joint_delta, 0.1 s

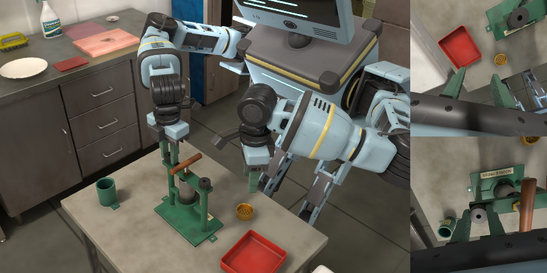R joints 140 18 -105 82 -70 84 56, 554 -75 193, 1 0 -100, -6 100 0, 28. L joints 130 36 -83 99 -79 102 -153, 500 164 234, 0 0 -100, -62 -78 0, 47. Torso joints 381. Base. Camera 1035 571 857, -55 -58 -60, -73 69 0

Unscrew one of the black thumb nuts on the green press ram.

R488495517488489521225472 L500500500499500500499500 B500500500
